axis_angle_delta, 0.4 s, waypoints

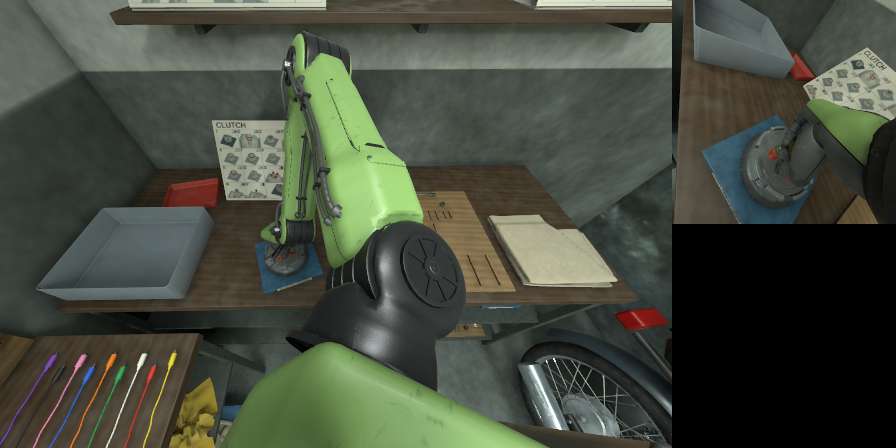R 379 -317 96, 0 0 -100, 95 -31 0, 0, tips 18 35 106, 19 55 108, 7 44 65, -10 41 58. Base. Head -66 52. Camera 81 -69 679, 25 -56 -79, -91 -41 0

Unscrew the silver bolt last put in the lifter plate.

position: 0.0 0.0 0.0; rotation: 0.04 0.24 0.97 12.6; thumb: 0.1 0.7 -0.4; index: 0.1 -0.7 -0.4; middle: 0.0 0.2 -0.2; ring: 0.0 0.1 -0.2
base: 0.0 0.0 0.0
